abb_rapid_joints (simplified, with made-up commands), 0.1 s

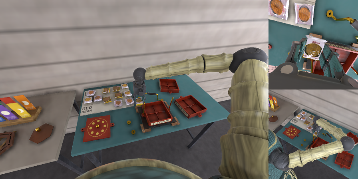R joints 108 44 64 118 95 72 -110, 647 -142 121, 1 0 -100, 0 -100 0, 51. Torso joints 618. Base. Head -10 41. Camera 133 -16 694, 74 -13 -66, -17 -98 0
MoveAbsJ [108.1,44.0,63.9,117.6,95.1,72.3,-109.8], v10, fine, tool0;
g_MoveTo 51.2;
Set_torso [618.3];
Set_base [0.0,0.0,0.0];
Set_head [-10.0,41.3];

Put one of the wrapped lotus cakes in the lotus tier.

MoveAbsJ [109.4,50.2,62.0,120.9,93.8,72.6,-115.1], v400, fine, tool0;
g_MoveTo 49.8;
Set_head [-9.8,41.3];
